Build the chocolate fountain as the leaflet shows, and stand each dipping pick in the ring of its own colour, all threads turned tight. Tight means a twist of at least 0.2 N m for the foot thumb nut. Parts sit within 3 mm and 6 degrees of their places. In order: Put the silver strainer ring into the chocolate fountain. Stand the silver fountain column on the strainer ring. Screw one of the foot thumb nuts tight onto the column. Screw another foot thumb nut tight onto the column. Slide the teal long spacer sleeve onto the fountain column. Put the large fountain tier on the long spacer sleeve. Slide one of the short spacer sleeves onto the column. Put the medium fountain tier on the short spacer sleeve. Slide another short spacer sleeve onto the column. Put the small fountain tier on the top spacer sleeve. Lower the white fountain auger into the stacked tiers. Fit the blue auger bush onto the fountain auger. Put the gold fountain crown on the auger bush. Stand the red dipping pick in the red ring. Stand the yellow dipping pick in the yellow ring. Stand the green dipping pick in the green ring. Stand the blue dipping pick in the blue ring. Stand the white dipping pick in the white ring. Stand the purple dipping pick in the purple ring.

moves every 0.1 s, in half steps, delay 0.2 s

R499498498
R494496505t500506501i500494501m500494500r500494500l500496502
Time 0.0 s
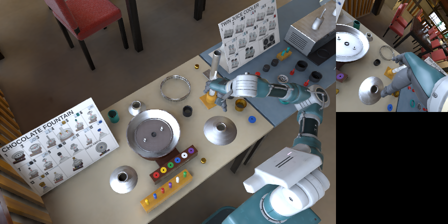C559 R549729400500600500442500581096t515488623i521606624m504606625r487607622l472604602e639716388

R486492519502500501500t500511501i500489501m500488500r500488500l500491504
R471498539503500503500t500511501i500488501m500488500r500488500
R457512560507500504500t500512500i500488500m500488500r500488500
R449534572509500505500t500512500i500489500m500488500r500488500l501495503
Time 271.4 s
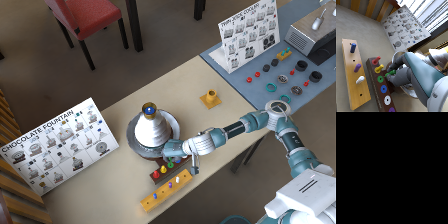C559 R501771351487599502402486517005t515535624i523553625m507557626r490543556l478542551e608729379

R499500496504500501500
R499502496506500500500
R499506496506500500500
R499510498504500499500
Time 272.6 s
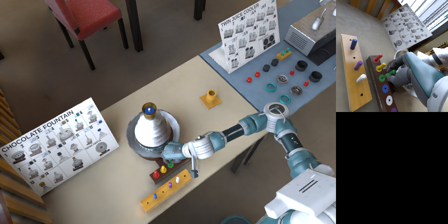C559 R501775351487599506402486517005t515535624i524553625m507556625r490543556l478542551e607732378

R501512498
R499510498i499499499
R499510498
R499510498
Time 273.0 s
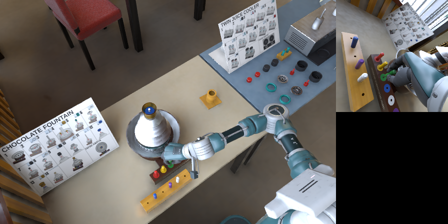C559 R501778351487599506402486517005t515535624i524553625m507556625r490543556l478542551e608733378

R501512498
R501512498
R501512498
R499510498
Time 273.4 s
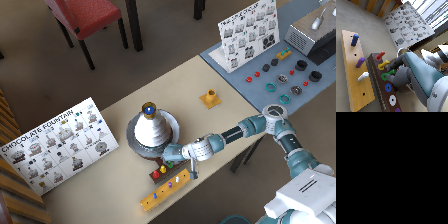C559 R501780351487599506402486517005t515535624i523553625m507556625r490543556l478542551e608734377

R499510498
R499510498
R501508498
hold
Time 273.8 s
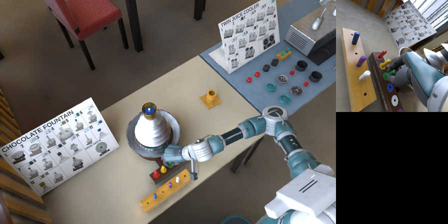C559 R501783351487599506402486517005t515535624i523553625m507556625r490543556l478542551e608736377

Rt498511496m499491495
Rt498513495i500497499m499490495
Rt499512496m499491496
Rt500505499i500499500m500496499
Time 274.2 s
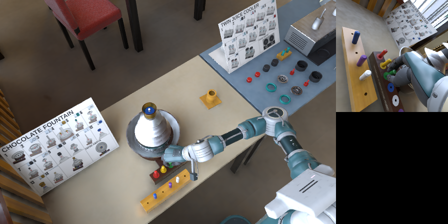C559 R501783351487599506402486517005t515535624i523553625m506557625r490543556l478542551e608736376

Rt500499500i499501500m501500500
Rt500498500i499502500m501501500
Rt500498500i500502500m500502500
Rt500498500i500503500m500502500
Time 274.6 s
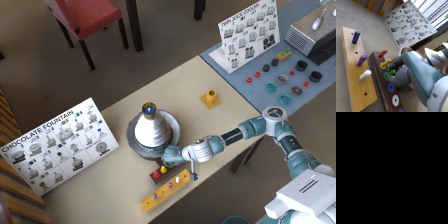C559 R501783351487599506402486517007t515534624i523554625m507558626r490543556l478542551e608736376

Rt500496500i500504500m500504500
Ri500504500
Rt500499500i500505500m500504499r500499502l500499501
Rr500500504l500499503
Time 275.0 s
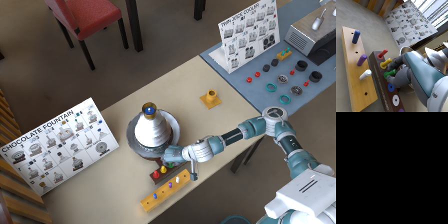C559 R501784351487599506402486517015t515530624i523559625m507562626r490543556l478542551e608736376

Ri500503501m499501500r500499504l500499503
R499486498r500498506l501498506
R499470496r500498505
R497446495r500500503l500500503e493466510
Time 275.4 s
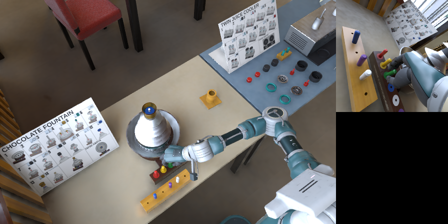C559 R501784351487599506402486517018t515530624i523563625m506564625r490542560l478541554e608736376

R497430491502502501500t500498501i500502500m500501500r500500502l500500502
R487426473500506500500t500495501i500505500m500504500r500500502
R477434445498510499500
R464450420498514499500t500497500l501500501
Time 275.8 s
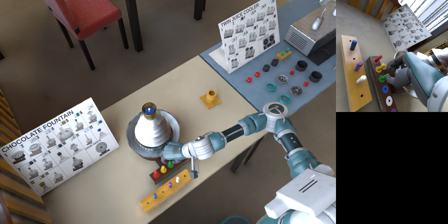C559 R500772350486599507403485518019t515529624i523564626m506564625r490541564l478539558e607731378

R456468403500518500500e397498473
R454488396499520502500e391506460
R454502396499520502500e394514451
R460522406498516501500e409524447
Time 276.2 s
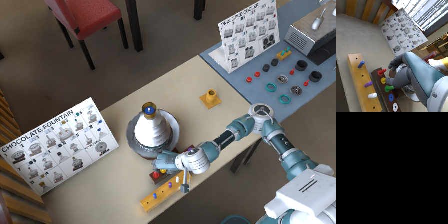C559 R493763334487599506405486528027t515526625i523568626m506568626r490541566l479539560e591729375

R466538421498514501500
R478544449500510500500
R489540474500506500500
R499526491
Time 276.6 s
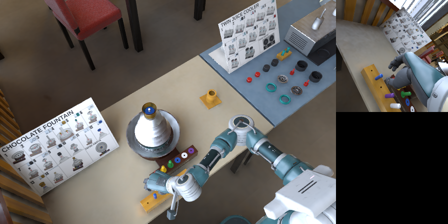C559 R485770315487599507409485540027t515526625i523568626m506568626r490541566l479539560e570735363

hold
R501500498
hold
hold
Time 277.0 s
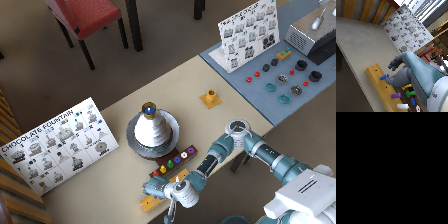C559 R484773314487599507410485541027t515526625i523568626m506568626r490541566l479539560e570737362

R501508498
R500520500
R502534501
R502540501t500504500i500497500m500498500
R501540498t500507500i500494500m500495500e509516499
R501532498m500495500
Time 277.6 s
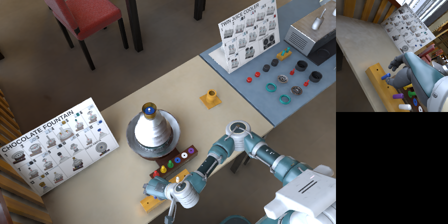C559 R484778315487599507410485541027t515526625i523568626m506568626r490541566l479539560e571740361

R501518498t500506500i500494500m500494500
R501508498498500499500t500506500i500494500m500494500
Rt500505500i500494500m500494500
Rt500506500i500493500m500494500
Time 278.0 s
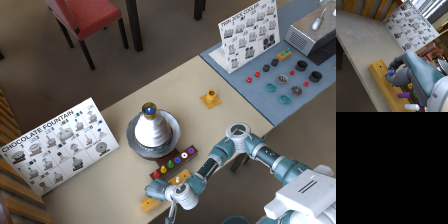C559 R484783315487599507410486541014t515532625i523562626m506562626r490541566l479539560e572742361

Rt500500499i500493499m500500499
Rt500505498i500498499m500497498
Rt501512496i499496498m500494497r500500499l500500499
Rt502517495i499496498m500492497r500500497l500500497
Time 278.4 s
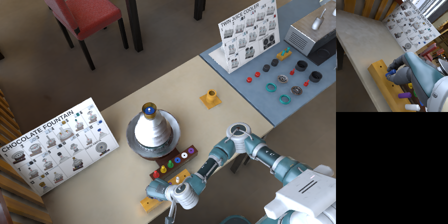C559 R484783315487599506410486541007t515535626i524555626m506558627r490541566l479539560e572742361

Rl501500497
Rt501514496i499495498r500500497
R501498498r500500497l501501497
R501488498
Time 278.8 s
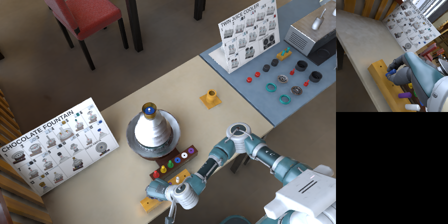C559 R484783315487599506410486541005t515537625i524555626m506559626r490541563l479539557e572742361

R501472498
R499454498r500500497l500500498
R499438498
R503428503502504501500e489462509
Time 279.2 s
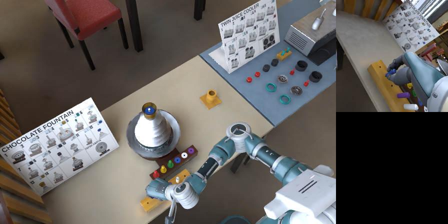C559 R484781315487599506410486541005t515537625i524555625m506559626r490541561l479540555e572741361

R509424513502510501500r500501498l500501498e490456512
R519428533500520500500
R534436554500528500500
R542448569500534500500t502514495i498494498m499491496r499501499l500501499
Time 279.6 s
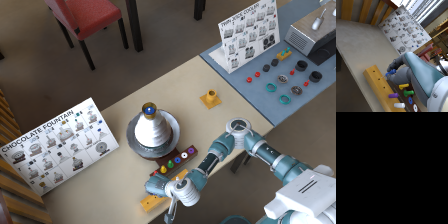C559 R485765317487599507412485545005t515537625i524555625m506559626r490541558l479541552e570732364

R543460572500536500500t502516494
R543472572500538500500t502517493i498493497m499490495r500501499e532480524
R543480572501538498500t502518493i498492497m500489495r500501499e533460529
R543490572501536498500t501515494m500490495e537464528
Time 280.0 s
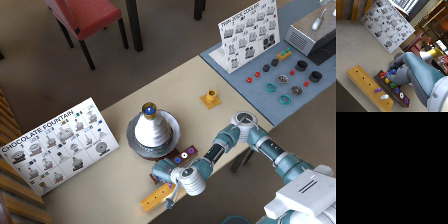C559 R494755331489599509425486565004t515538625i524555626m506559626r490542556l478542551e576728369

R543502572501536498500t501514495i499494498m500491496e539486522
R542520569500536500500t501512496i499495498m500492497e538508514
R538536566500536500500
R530556551500532500500
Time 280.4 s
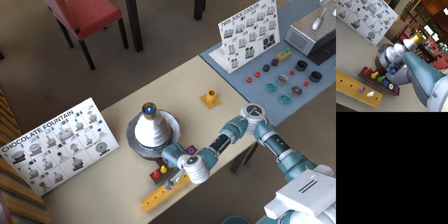C559 R502754344491599511442486580004t515537624i524554625m506558626r490543556l478542551e582724373

R519566533501526498500
R510562516502518499500
R503546505502512501500
R501526498
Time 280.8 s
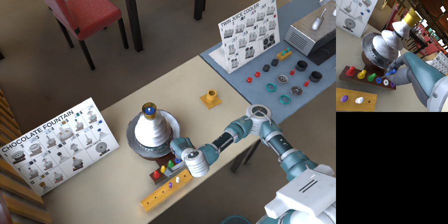C559 R509764355494599512461487591004t516537624i524554625m506559626r490543556l478542551e589730374

hold
hold
hold
R499500496501500498500
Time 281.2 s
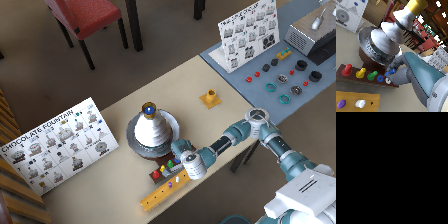C559 R509771356494599513466486593004t516537624i524554625m506559626r490543556l478542551e589734373

R499500496503500497500
R499502496504500493500e488490498
R499506496504500493500
R499510496
R499512496501500498500
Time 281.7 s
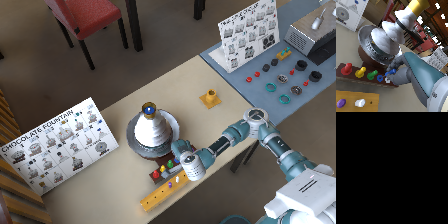C559 R509771356498599515466485593004t516537624i524554625m506559626r490543556l478542551e588733373

R499512496
R499512498
R501512498
R501510498
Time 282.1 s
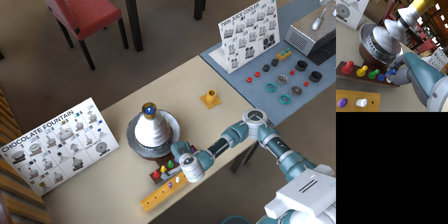C559 R509774356499599515466485593004t516537624i524554625m506559626r490543556l478542551e587734372

R501510496
R499512496t500512496m499491496
R499512498
R499512498
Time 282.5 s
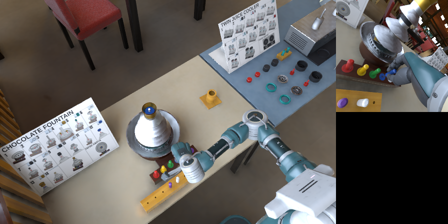C559 R509776356499599515466485593004t516537624i524554625m506558626r490543556l478542551e587735372

R501510498
R501510498
R501510498
R501512498
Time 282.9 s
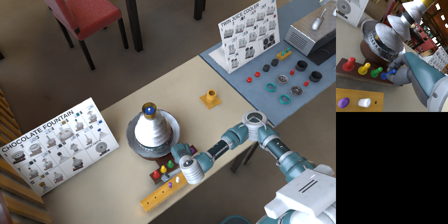C559 R509778356499599515466485593004t515537624i524554625m505558626r490543556l478542551e587736371

R501512498
R499512498
R499512498
R499512498
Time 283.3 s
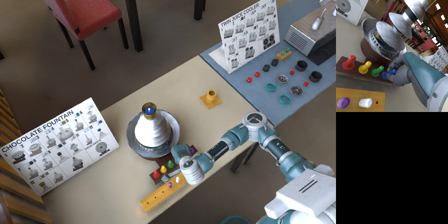C559 R509781356499599515466485593004t515537624i524554625m505558626r490543556l478542551e588738371

R501510498
R501506498
hold
hold
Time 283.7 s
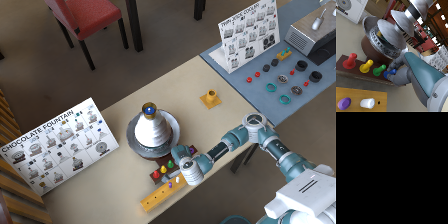C559 R509783356499599515466485593004t515537624i524554625m505558626r490543556l478542551e588739371

hold
Rt500507498i499497499m500495498
Rt500501500i500499500m500499500
Rt500499500i500501500m500501500
Rt500499500i500502500m500502500
Rt500498500i500503500m500502500
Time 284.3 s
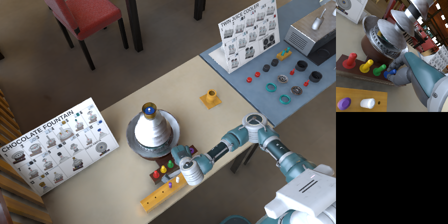C559 R509783356499599515466485593006t515536625i524555625m505559626r490543556l478542551e588739371

Rt500498500i500503500m500503500
Rt500495500i500507500m500505500r500499502l500499501
Rm501503499r500498506l501498505
Rm501501499r500499505l500499504
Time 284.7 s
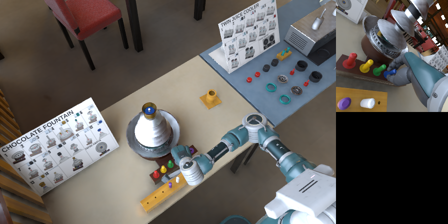C559 R509783356499599515466485593010t515534625i524558625m505561626r490543556l478542551e588739371

Rr500499503l500499503
R499492496r500500502l501498503e497490503
R499478498r500500502l501498503
R499456498r500500502
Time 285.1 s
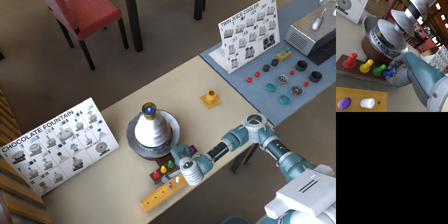C559 R509784356499599515466485593018t515530625i524563625m506564625r490541561l478540555e588739371

R501432496500496500500r500500502l500500502
R499420483500492500500t500496500i500504500m500504500r500500502
R500424460499486502500r500500502e485460508
R497442434499480502500l500501501e472446504
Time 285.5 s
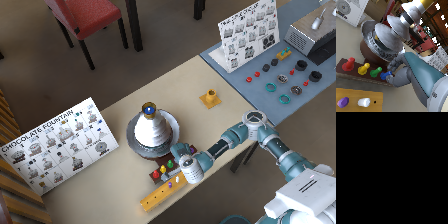C559 R509775356499599515465485592019t515530625i524564625m506564625r490541563l479538558e587735372

R498466411499476504500r500499501e464434502
R499496408497476503500e463438497
R501528421498478501500e471468493
R500544446498484501500e483500493
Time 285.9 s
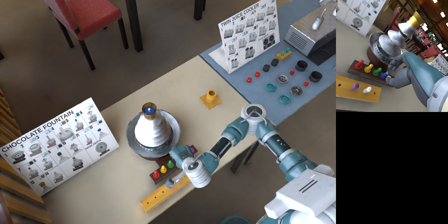C559 R509763344495599514453485587026t515526625i524567625m506568625r490541565l478539559e582724373

R499544470498490501500e495520494
R500532487498494499500
R501516496
R501504498
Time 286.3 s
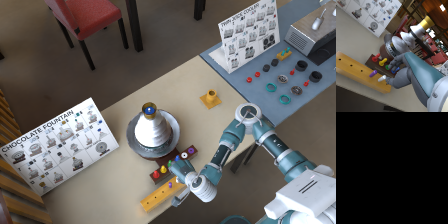C559 R508770332492599512443485581026t515526625i524568625m506568625r490540566l478539560e578722371

hold
hold
R499512498
R501526498499500502500
R501538498
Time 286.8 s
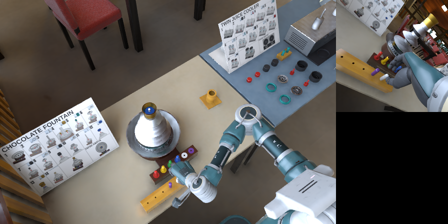C559 R508772332492599512442486580026t515526625i524568625m506568625r490540566l478539560e578723371

R501540498t500504500i500497500m500497500
R499538498t500507500i500495500m500495500
R499530498i500495500m500495500
R501518498t500506500i500495500m500495500
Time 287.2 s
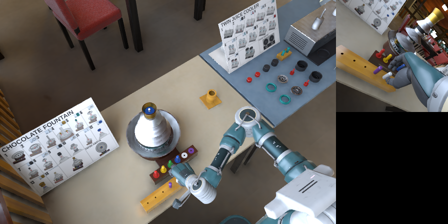C559 R508779332491599511443486581025t515527625i524567625m506567625r490540566l478539560e579727371

R501506498t500505500i500495500m500495500
Rt500505500i500495500m500495500e499494502
Rt500506500i500494500m500495500
Rt500501500i500494500m500500499
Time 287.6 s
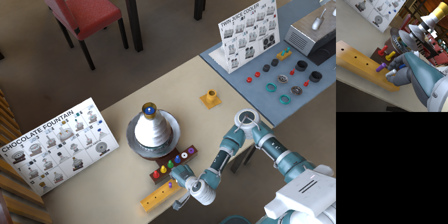C559 R508783332491599511443486581010t515535625i524560626m506560626r490540566l478539560e579729370

Rt500500499i500494500m500500499
Rt500508498i499498499m500496499
Rt501514496i499497498m500493498r500501499l501500499
Rt501518495i498496498m499491497r500500497l501500497
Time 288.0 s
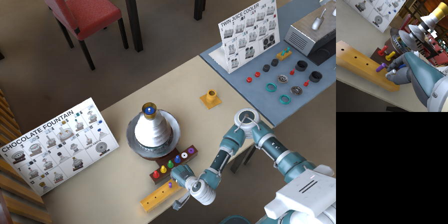C559 R508783332491599511443486581007t515535625i524554626m506560626r490540566l478539560e579729370

hold
R499496498t501515495r500500497
R499484498i499495498m500490496r500500497l501500498
R499468498l501501498
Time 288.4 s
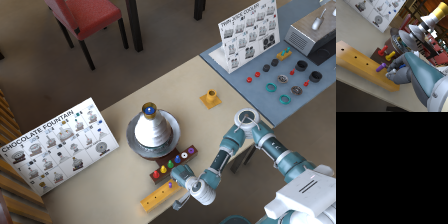C559 R508783332491599511443486581003t516538625i524554625m506560626r490540563l479539557e579729370

R500448500r500500497l500500498
R500434500500502500500t500514495r500500497l500500498e498464508
R502420507500504500500e501454511
R504416520500506500500i499496498r500501498l500501498e505434512
